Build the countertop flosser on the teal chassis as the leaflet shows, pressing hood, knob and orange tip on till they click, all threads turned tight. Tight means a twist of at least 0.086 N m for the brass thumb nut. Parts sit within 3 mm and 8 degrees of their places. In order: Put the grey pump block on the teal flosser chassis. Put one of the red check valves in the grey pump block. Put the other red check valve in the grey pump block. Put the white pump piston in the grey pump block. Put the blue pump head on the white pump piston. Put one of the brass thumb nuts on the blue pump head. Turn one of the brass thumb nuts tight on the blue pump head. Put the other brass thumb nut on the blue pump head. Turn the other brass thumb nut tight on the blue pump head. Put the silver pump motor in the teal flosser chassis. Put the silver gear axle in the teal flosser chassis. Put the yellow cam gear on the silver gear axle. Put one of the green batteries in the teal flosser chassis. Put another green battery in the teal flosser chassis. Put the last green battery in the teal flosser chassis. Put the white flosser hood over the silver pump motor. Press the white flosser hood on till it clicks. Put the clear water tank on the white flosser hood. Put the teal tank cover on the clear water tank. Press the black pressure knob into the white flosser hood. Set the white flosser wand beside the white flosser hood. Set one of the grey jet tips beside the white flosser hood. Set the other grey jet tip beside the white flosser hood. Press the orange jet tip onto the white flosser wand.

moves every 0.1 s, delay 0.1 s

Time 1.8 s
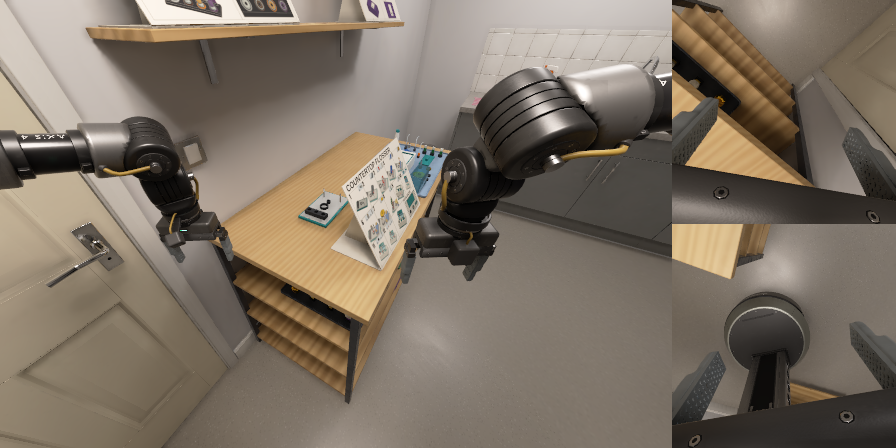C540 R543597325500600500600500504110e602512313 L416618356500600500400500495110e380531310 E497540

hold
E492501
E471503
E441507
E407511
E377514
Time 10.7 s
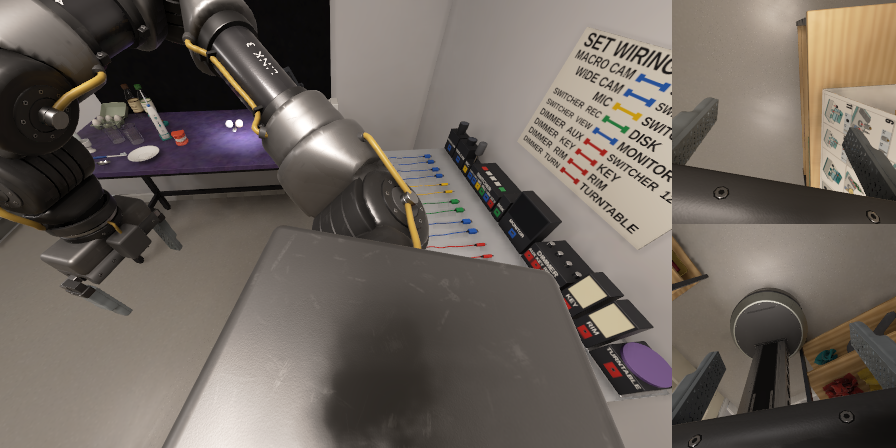C549 R420594304500600500523500597110e447510357 L356616189500600500478500402110e391528142 E423549

B498500489
B498500491
B499500492
B499500494
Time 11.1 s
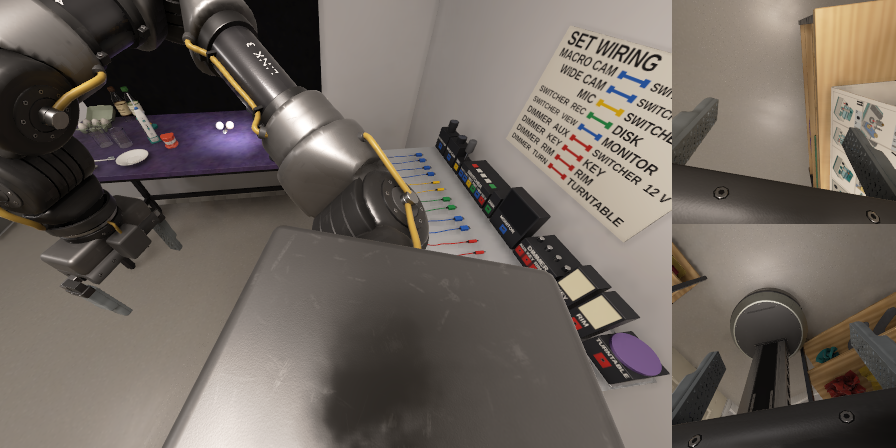C549 R420594304500600500523500597110e447510357 L356616189500600500478500402110e391528142 E423549

B499500495
B499500497
hold
hold
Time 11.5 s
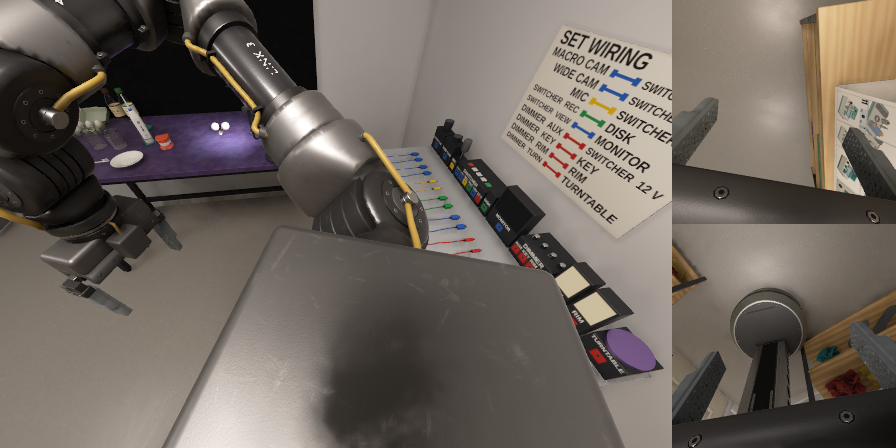C549 R420594304500600500523500597110e447510357 L356616189500600500478500402110e391528143 E423549

hold
hold
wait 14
B502500499
B512500493
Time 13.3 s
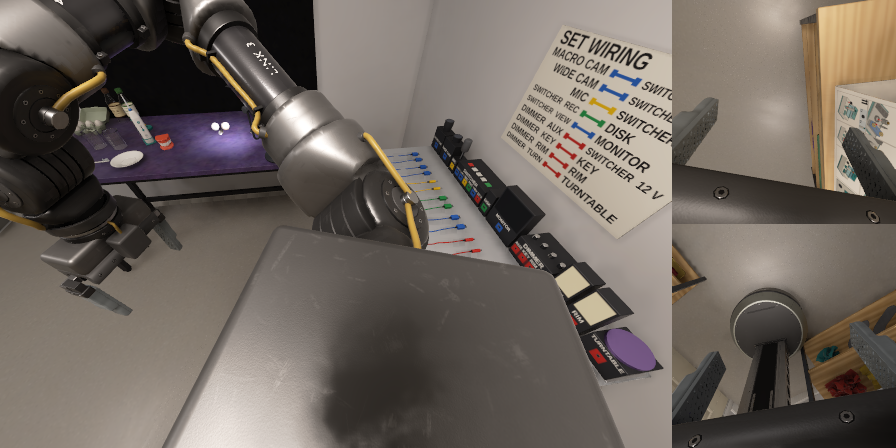C549 R420594304500600500523500597110e447510357 L356616189500600500478500402110e391528143 E423549

B527500485
B541499477
L492504504 B551499472
B557498468
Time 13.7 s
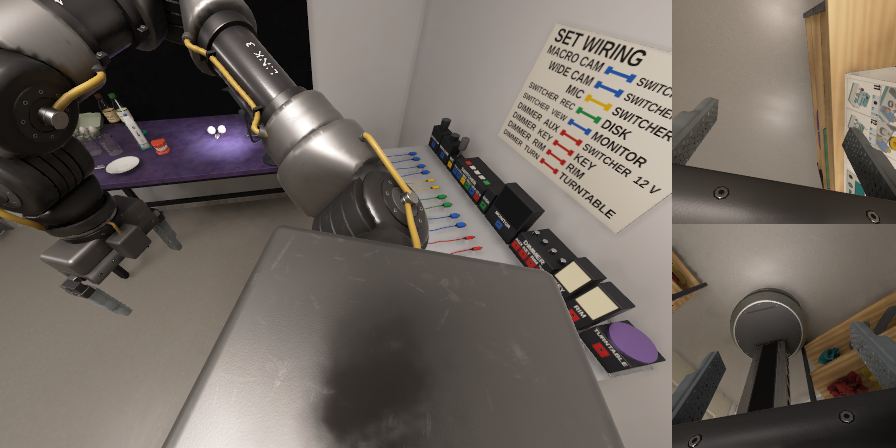C549 R420593304499600500523500597110e445510359 L355615189499600500478500402110e389528143 E423549

B557498469
R502499501 B550499472
L505497499 B539499480
B524500486
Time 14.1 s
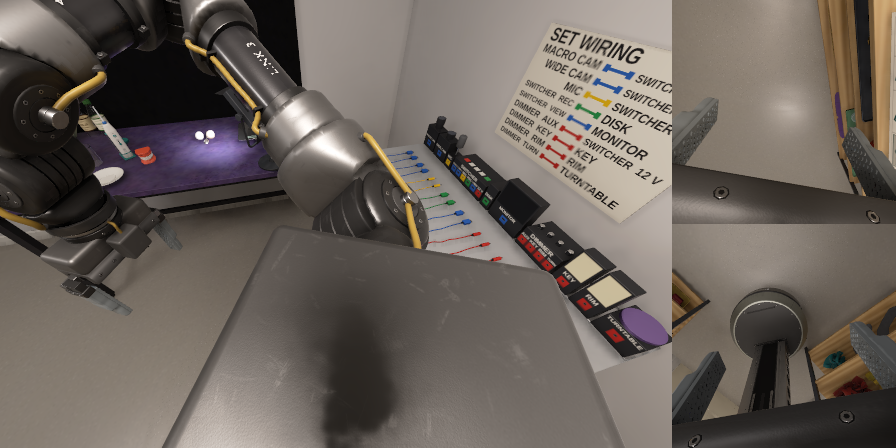C549 R421595304500600500523500597110e449510357 L356617189501600500478500402110e393528142 E423549

R505498497 L505497497
B504500501
B507500503
B512500505
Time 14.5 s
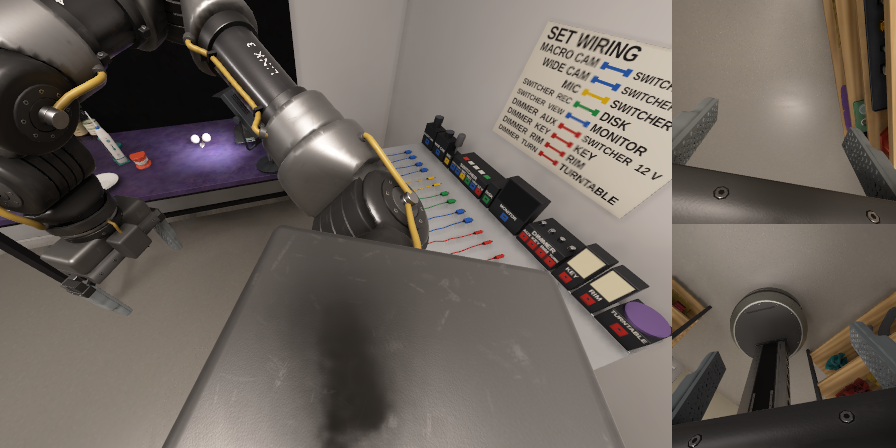C549 R420594304500600500523500597110e448510357 L356616189500600500478500402110e391528143 E423549

B517500506
B522500508
B526500509
B530500511
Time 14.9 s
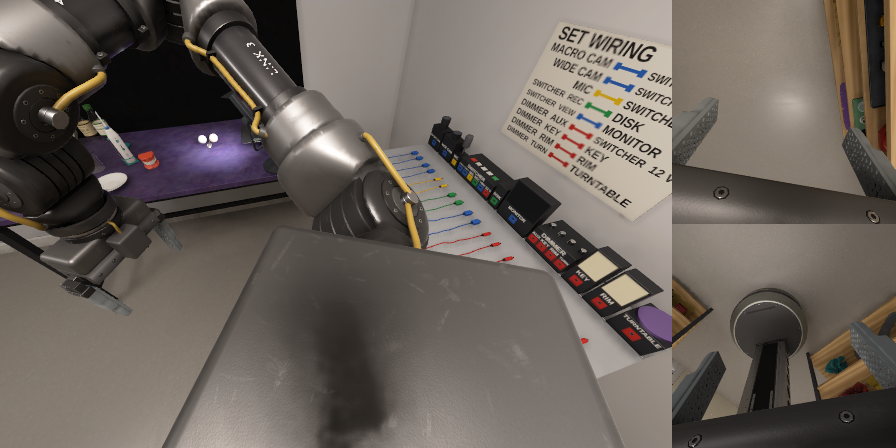C549 R420594304500600500523500597110e447510357 L356616189500600500478500402110e391528143 E423549

B534500513
B539500515
B543501516
B547501517
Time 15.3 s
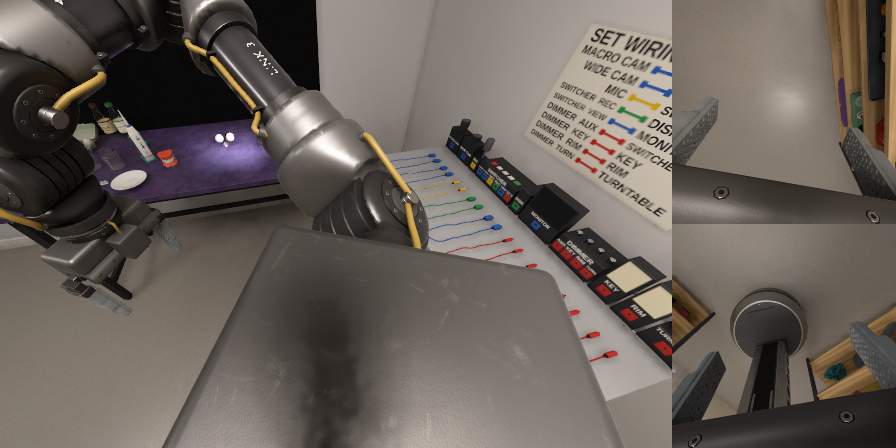C549 R420594304500600500523500597110e446510358 L355615189500600500478500402110e390528143 E423549

B551501518
B554501517
B557501519
B560501520
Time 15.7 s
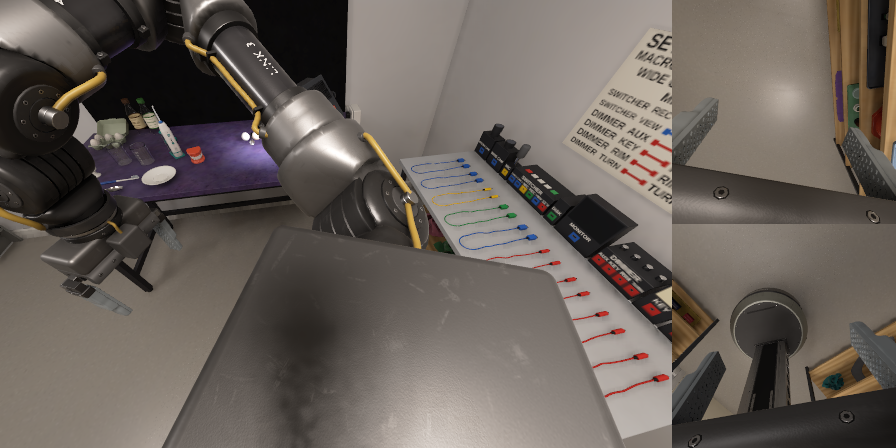C549 R420594304500600500523500597110e447510357 L356616189500600500478500402110e391528143 E423549

Re507483493 L501500499 B563501522
B566501523
L499501499 B568502524
R499500499 B570502525
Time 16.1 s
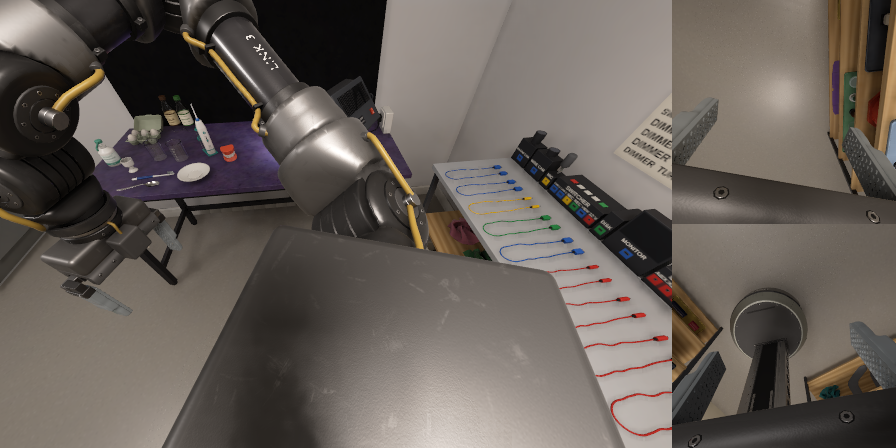C549 R420594304500600500523500597110e448506355 L356616189500600500478500402110e391528142 E423549

B572502525
B573502524
B574502525
B575502525
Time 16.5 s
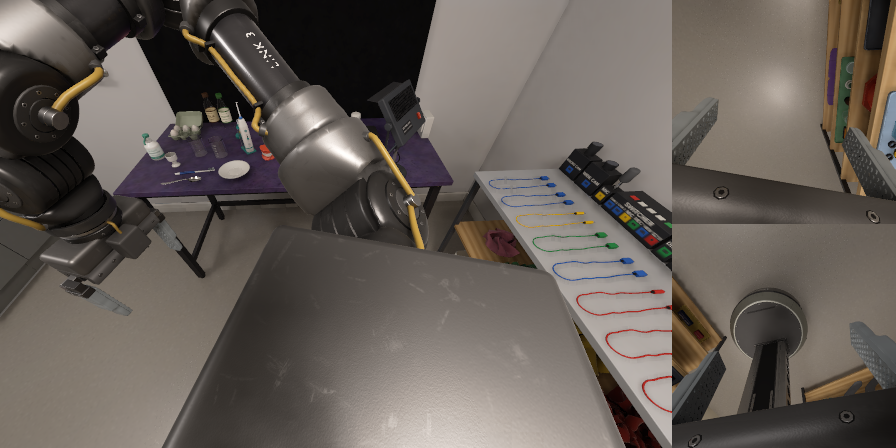C549 R420594304500600500523500597110e449506356 L356616189500600500478500402110e391528142 E423549

B576502526
B577502527
Re501496498 B577502526
B576502525
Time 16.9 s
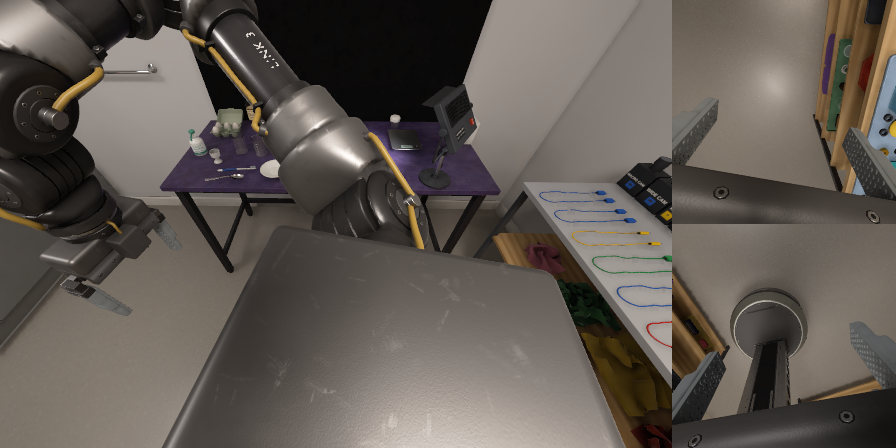C549 R420594304500600500523500597110e449506356 L356616189500600500478500402110e391528142 E423549

B575502526
B574502525
B572502525
B572502525
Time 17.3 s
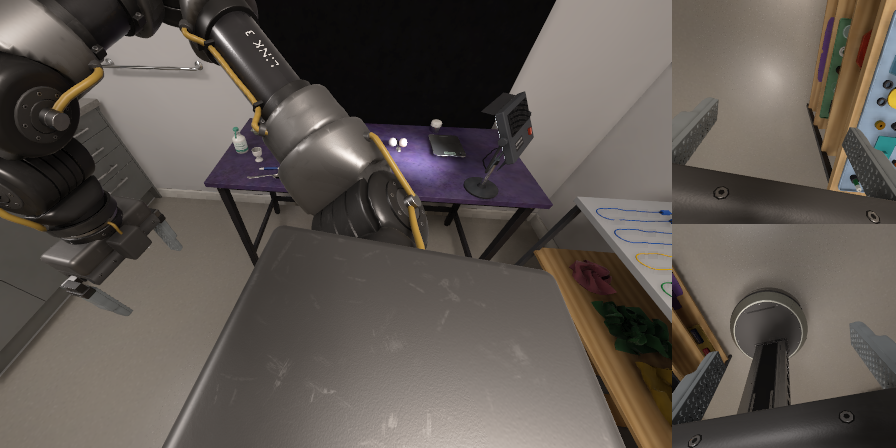C549 R420595304500600500523500597110e450505355 L356616189500600500478500402110e391528142 E423549

B571502524
B568501522
B565501522
B563501522
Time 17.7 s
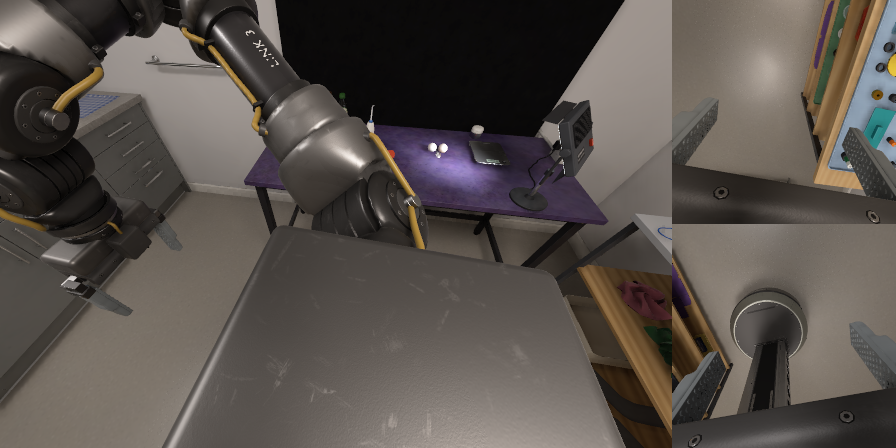C549 R420595304500600500523500597110e450505355 L356616189500600500478500402110e391528142 E423549

B561502522
B559501520
B554501518
Re492521509 B551501517
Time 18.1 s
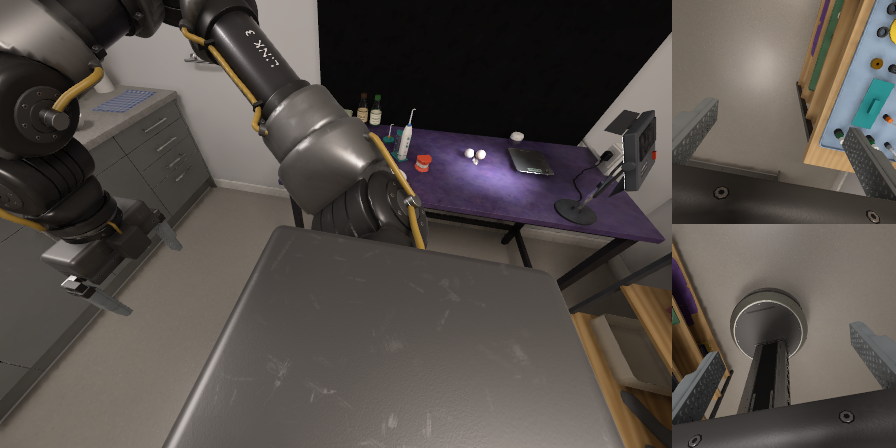C549 R420594304500600500523500597110e449505355 L356616189500600500478500402110e391528142 E423549

B547501518
B544501515
B540501513
B536501512
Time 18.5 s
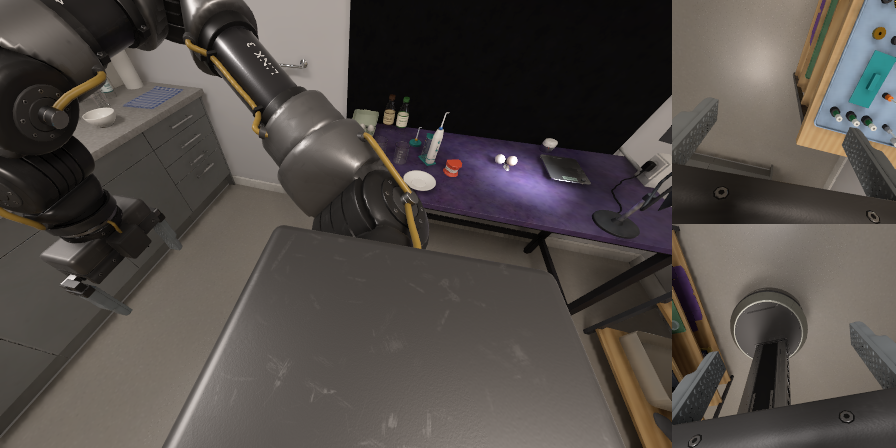C549 R420594304500600500523500597110e448510357 L356616189500600500478500402110e391528142 E423549

B531501510
B527501508
B523500506
B519500506
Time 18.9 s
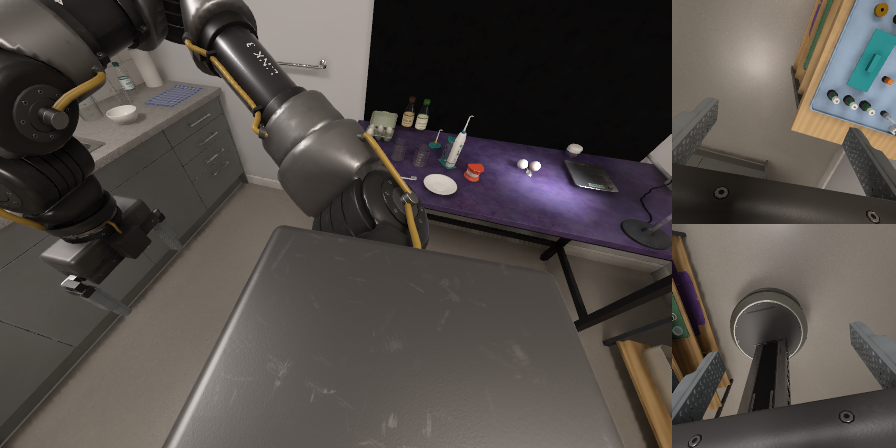C549 R420594304500600500523500597110e448510358 L356616189500600500478500402110e392528143 E423549

L501499501 B513500505
B508500505
hold
hold
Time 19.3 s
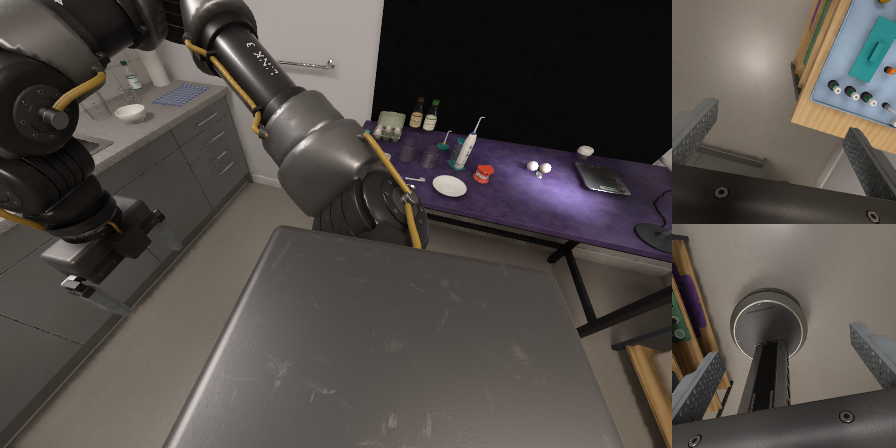C549 R420594304500600500523500597110e448510357 L356616189500600500478500402110e392528142 E423549

hold
hold
hold
hold
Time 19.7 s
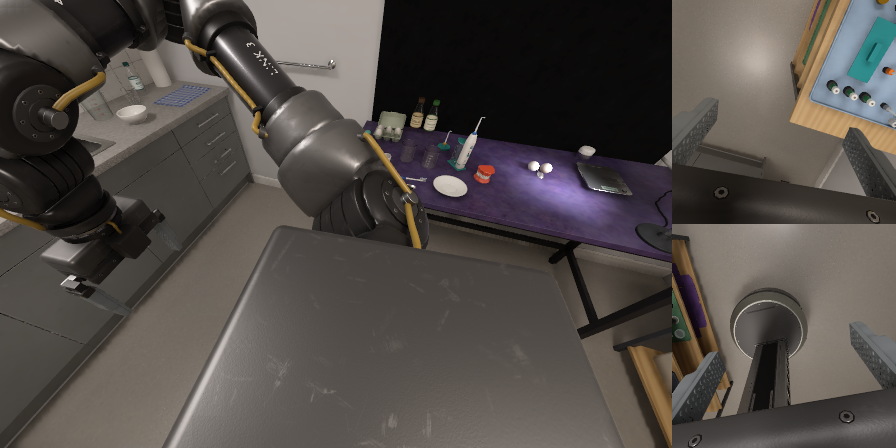C549 R420594304500600500523500597110e447510358 L356616189500600500478500402110e390528143 E423549

B500500502
B502500511
B505500525
Re505487494 L500500498 B507500542
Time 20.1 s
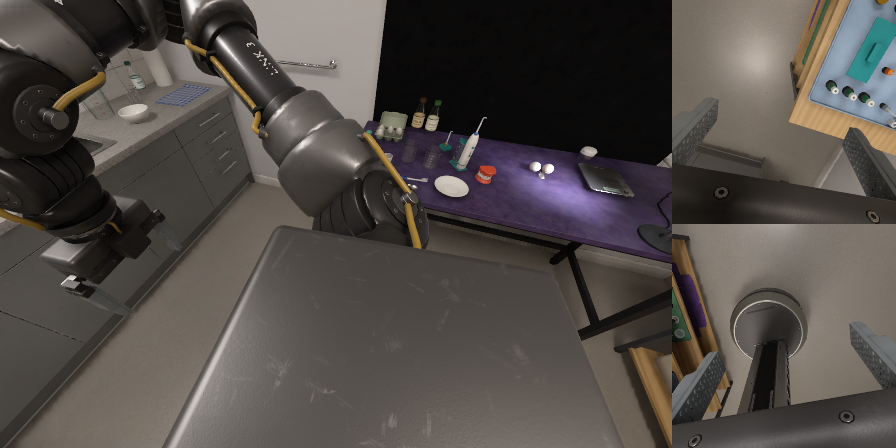C549 R420594304500600500523500597110e447510357 L356616189500600500478500402110e391528142 E423549

R497500497e508478490 B509500554
Re509477488 L499501496 B512501565
Re506484491 B513501572
B513501575
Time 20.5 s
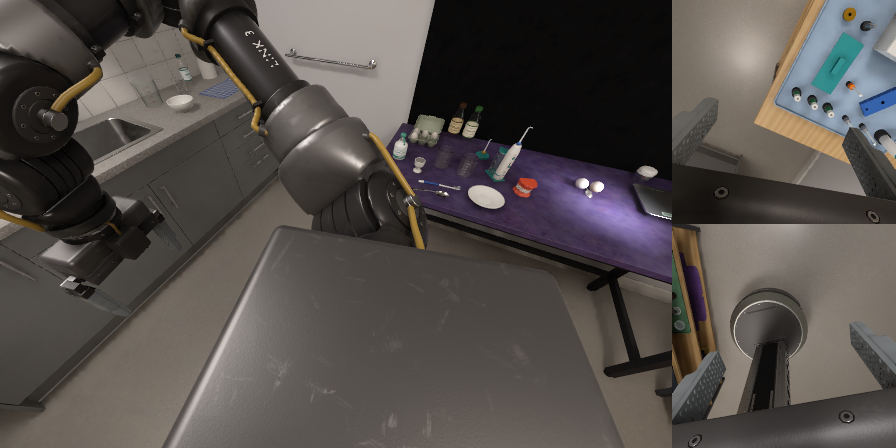C549 R420594304500600500523500597110e449504354 L356616189500600500478500402110e391528142 E423549

Re502493496 L501499500 B513501575
B513501572
B511501565
B510501556
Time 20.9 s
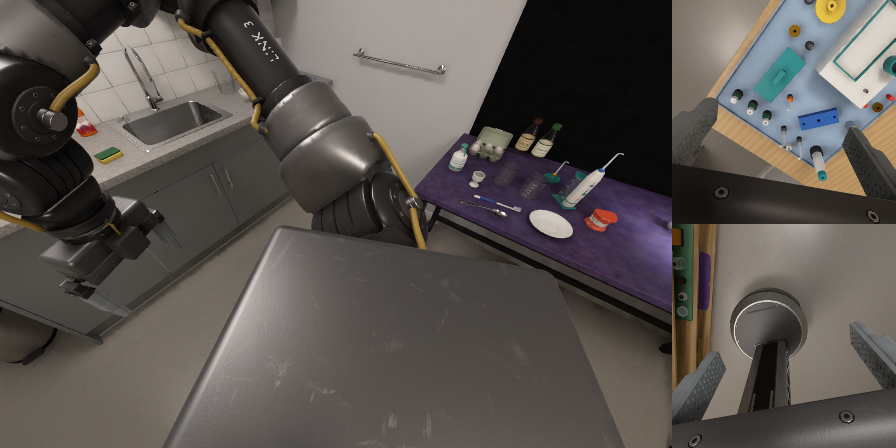C549 R420594304500600500523500597110e451501353 L356616189500600500478500402110e391528142 E423549

Re499506503 L500500501 B508500543
Re497510506 B505500528
Re496513508 B502500513
R503500504e489529514 L502498504 B508500502
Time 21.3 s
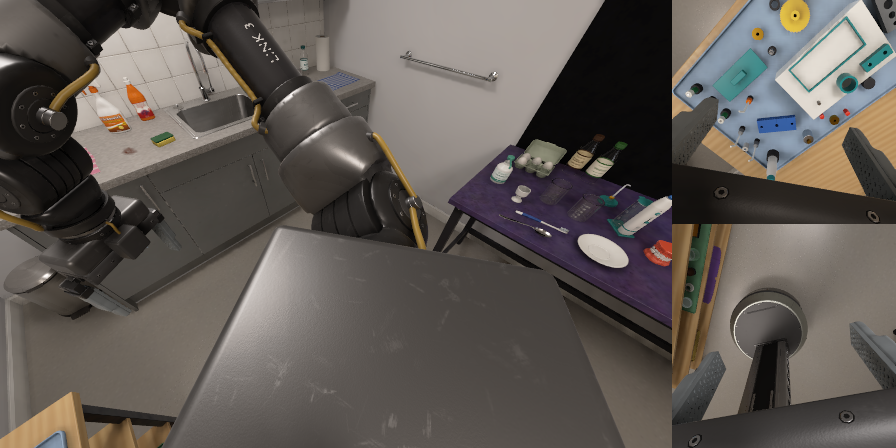C549 R420594304500600500523500597110e451503355 L356616189500600500478500402110e392528143 E423549

B520500497
B536500494
B548500491
L491505500 B556499490
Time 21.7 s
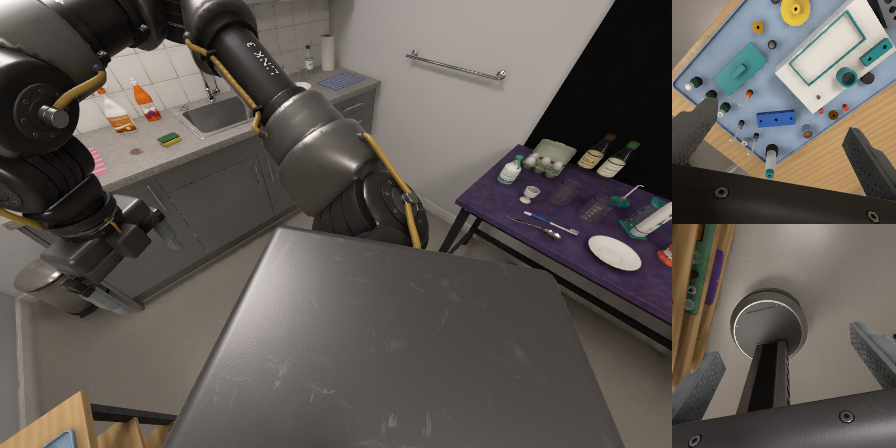C549 R419593304499600500523500597110e444510358 L355614189499600500478500402110e388528142 E423549

B559499490
B558499491
B550500494
B540500495
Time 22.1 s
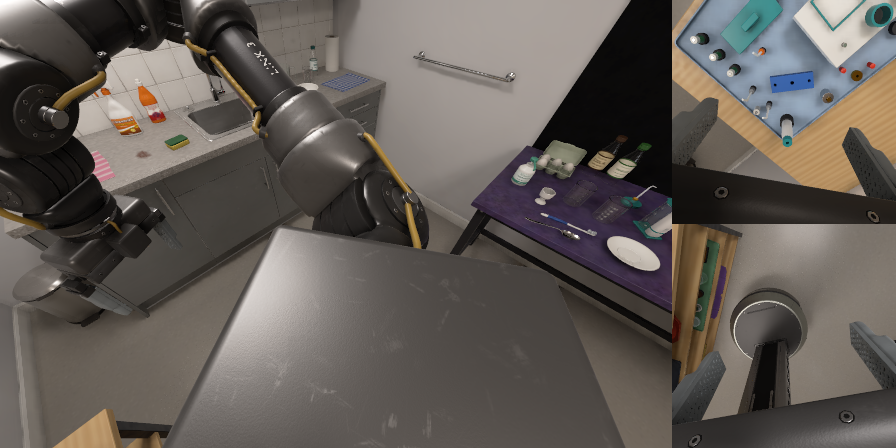C549 R421594304500600500523500597110e449510358 L356616189500600500478500402110e392528143 E423549

B528500496
hold
hold
hold
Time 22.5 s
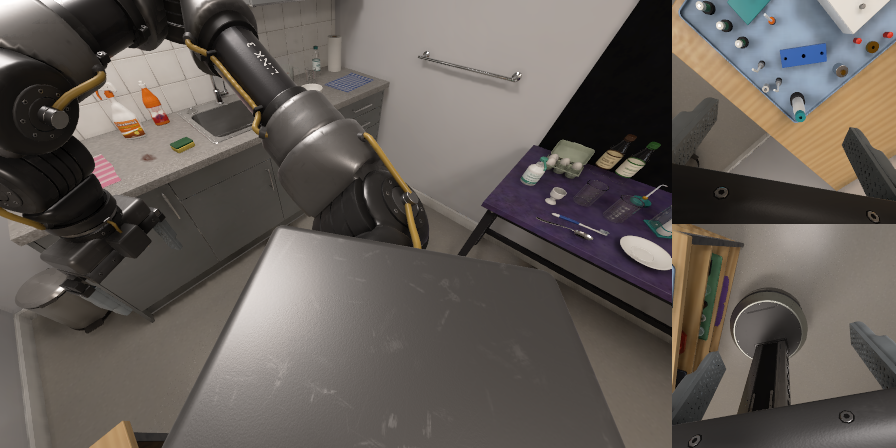C549 R421594304500600500523500597110e449510357 L356616189500600500478500402110e393528142 E423549

R505498499
hold
hold
hold
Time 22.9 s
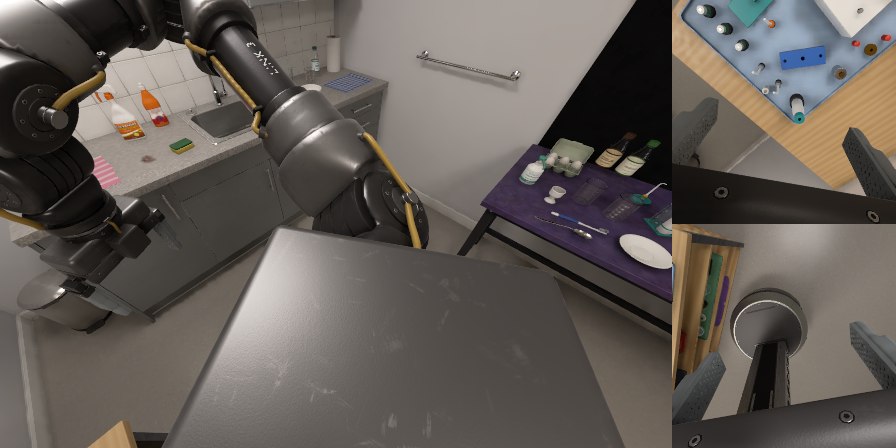C549 R420594304500600500523500597110e446510358 L355615189500600500478500402110e390528143 E423549

hold
hold
hold
hold
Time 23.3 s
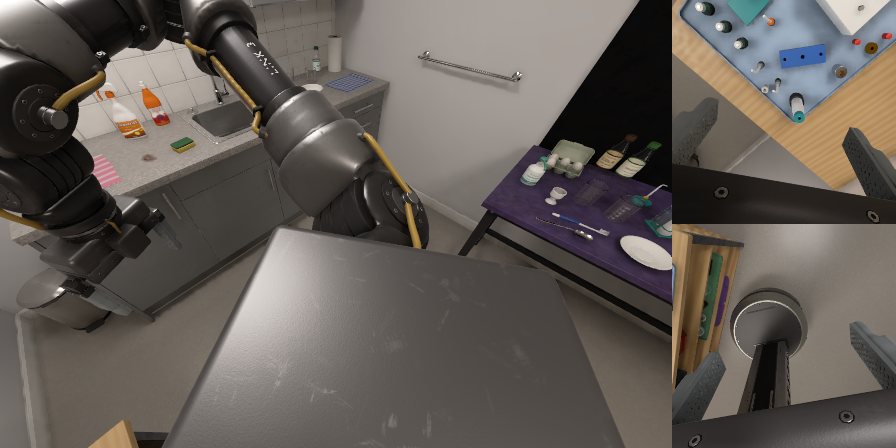C549 R420594304500600500523500597110e448510357 L356616189500600500478500402110e391528143 E423549

hold
E505501
E520501
E543502
